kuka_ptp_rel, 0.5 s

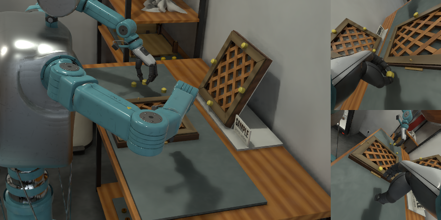R joints 92 68 -87 120 100 -52 -28, 441 -204 120, 1 1 -100, 29 96 1, 60, tips 15 9 124, 24 84 125, 6 84 125. L joints 116 61 -122 107 96 -33 -7, 526 242 93, 0 0 -100, -66 75 0, 14, tips 15 -32 124, 24 -62 125, 6 -59 125. Torso joints 220. Base. Camera -177 -1454 965, 38 79 -48, 92 -39 8

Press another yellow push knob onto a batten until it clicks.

R: PTP_REL {A1 0.64, A2 7.90, A3 1.66, A4 -1.36, A5 6.45, A6 -3.17, A7 -7.43}
R: GRIP(60.1)
L: PTP_REL {A1 -0.42, A2 -5.27, A3 0.43, A4 15.35, A5 -0.90, A6 0.12, A7 -6.51}
L: GRIP(0.5)
